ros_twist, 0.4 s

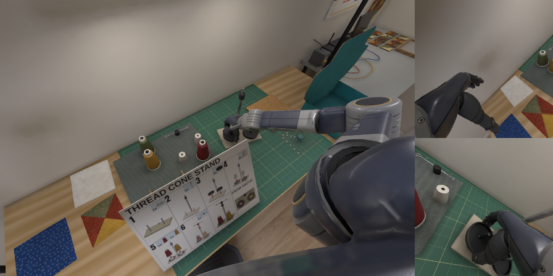R 529 -337 56, 0 -1 -100, 100 0 0, 72, tips 15 4 124, 23 91 125, 6 90 125, -10 43 56, -22 41 51. L 443 380 370, 0 0 -100, -100 0 0, 96, tips 15 12 123, 21 -106 124, 4 -106 125, -13 -107 122, -28 -104 102. Base. Head -23 54. Camera 100 -28 737, 54 -23 -81, -39 -92 0

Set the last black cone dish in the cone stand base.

right_twist: {linear: {x: -0.001, y: 0.001, z: -0.063}, angular: {x: 0.00, y: 0.00, z: 0.00}}
right_gripper: {position: 0.057}
right_thumb: {thumb_x: 0.000, thumb_y: 0.000, thumb_z: 0.000}
right_index: {index_x: 0.000, index_y: 0.000, index_z: 0.000}
right_middle: {middle_x: 0.000, middle_y: 0.000, middle_z: 0.000}
right_ring: {ring_x: 0.000, ring_y: 0.000, ring_z: 0.000}
right_little: {little_x: 0.000, little_y: 0.000, little_z: 0.000}
left_twist: {linear: {x: 0.000, y: 0.000, z: 0.000}, angular: {x: 0.00, y: 0.00, z: 0.00}}
left_gripper: {position: 0.096}
left_thumb: {thumb_x: 0.000, thumb_y: 0.000, thumb_z: 0.000}
left_index: {index_x: 0.000, index_y: 0.000, index_z: 0.000}
left_middle: {middle_x: 0.000, middle_y: 0.000, middle_z: 0.000}
left_ring: {ring_x: 0.000, ring_y: 0.000, ring_z: 0.000}
left_little: {little_x: 0.000, little_y: 0.000, little_z: 0.000}
cmd_vel: {linear: {x: 0.000, y: 0.000}, angular: {z: 0.000}}
head: {pan: 0.00, tilt: 0.00}
